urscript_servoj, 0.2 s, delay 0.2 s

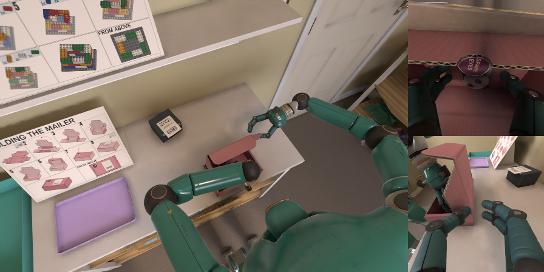R joints 53 57 -46 80 138 -65 3, 495 -134 124, -5 93 -38, 100 5 0, 19, tips 0 -18 145, 12 18 146, -12 18 146. L joints 79 32 -82 113 50 -85 12, 405 7 21, 35 -1 -94, -3 100 -3, 90, tips 0 53 146, 12 -55 146, -12 -52 147. Torso joints 474. Base. Camera 169 238 891, 45 -19 -87, -41 -91 -1
servoj([0.9188, 0.9922, -0.8006, 1.3884, 2.4070, -1.1283, 0.0563]) # right
rq_move(217) # right
set_thumb([0.000, -0.018, 0.145]) # right
set_index([0.012, 0.018, 0.146]) # right
set_middle([-0.012, 0.018, 0.146]) # right
servoj([1.3855, 0.5582, -1.4373, 1.9675, 0.8664, -1.4857, 0.2170]) # left
rq_move(73) # left
set_thumb([0.000, 0.053, 0.146]) # left
set_index([0.012, -0.055, 0.146]) # left
set_middle([-0.012, -0.052, 0.147]) # left
set_torso([0.474])
set_base([0.000, 0.000, 0.0000])

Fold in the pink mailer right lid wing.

servoj([0.8633, 1.0317, -0.7943, 1.5596, 2.3802, -1.0254, 0.1166]) # right
rq_move(212) # right
set_thumb([0.000, -0.020, 0.146]) # right
set_middle([-0.012, 0.018, 0.147]) # right
servoj([1.3854, 0.5456, -1.4533, 1.9524, 0.8654, -1.4963, 0.2125]) # left
set_thumb([0.000, 0.054, 0.146]) # left
set_index([0.012, -0.053, 0.147]) # left
set_middle([-0.012, -0.053, 0.147]) # left
set_base([0.000, 0.000, 0.0001])
